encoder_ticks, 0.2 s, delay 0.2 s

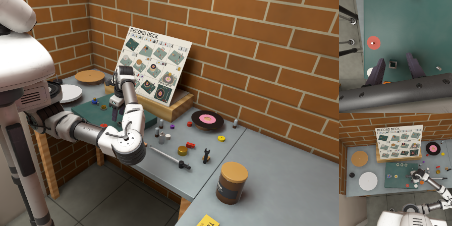R joints 74 90 -70 136 -67 95 -50, 541 5 97, -6 20 -98, 90 43 3, 48. Torso joints 622. Base. Camera 35 -829 719, 60 60 -52, 74 -67 8
2890,3070,1251,3599,1282,3126,1478,48,622,0,0,2048

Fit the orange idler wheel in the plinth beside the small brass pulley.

3040,3118,1205,3595,1214,3147,1217,48,624,0,0,2048
